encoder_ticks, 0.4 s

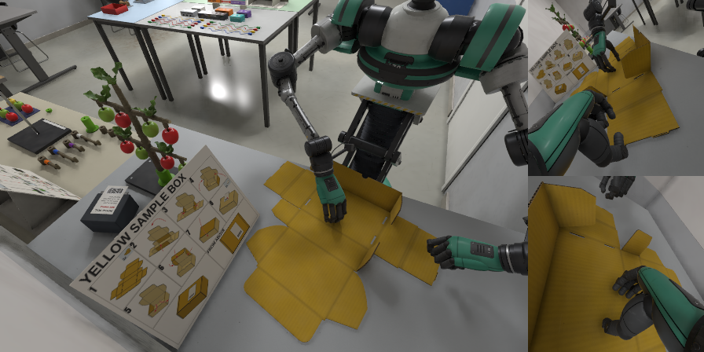R joints 77 25 -93 82 74 -39 0, 533 33 797, 1 0 -100, 52 85 1, 51, tips 14 14 124, 21 81 125, 4 80 125, -12 81 121, -28 83 109. L joints 45 42 -20 56 93 -91 -90, 530 344 825, 4 -19 -98, -15 97 -19, 14, tips 17 -26 107, 17 -68 108, 6 -44 74, -10 -40 66, -22 -39 60. Torso joints 252. Base. Camera 1005 168 1497, -49 -44 -75, -61 79 -6
2926,2336,985,2976,2884,1606,2050,51,14,14,124,21,81,125,4,80,125,-12,81,121,-28,83,109,2562,2526,1821,2682,3104,1015,1020,14,17,-26,107,17,-68,108,6,-44,74,-10,-40,66,-22,-39,60,252,0,0,2048

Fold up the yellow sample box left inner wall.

2913,2329,979,2958,2883,1617,2041,36,16,23,124,21,80,125,5,80,126,-12,81,121,-28,83,109,2515,2520,1810,2664,3072,1057,968,15,17,-27,107,17,-67,107,6,-44,74,-10,-40,66,-21,-39,59,252,0,0,2048
